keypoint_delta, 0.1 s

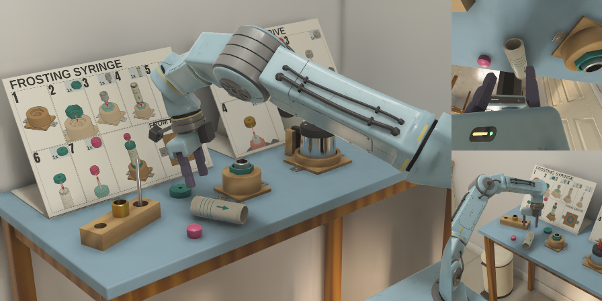R -66 555 1402, 22 97 -9, 35 0 94, 54. Base. Camera 644, -1 34 94, 100 3 0

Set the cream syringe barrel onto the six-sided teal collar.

R498502500490500495505500489 B500500500
